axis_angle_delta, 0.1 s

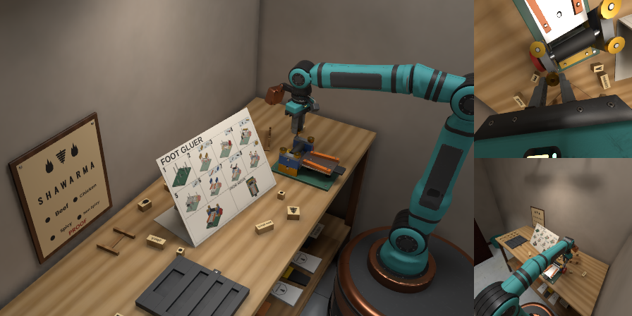R 549 30 129, 0 0 -100, 26 97 0, 24. Base. Camera -43 1501 1110, 41 -70 -58, -86 -51 2

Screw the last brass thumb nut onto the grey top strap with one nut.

position: -0.2 0.0 -0.2; rotation: 0.87 0.48 -0.07 0.1; gripper: 1.5
base: 0.0 0.0 0.0
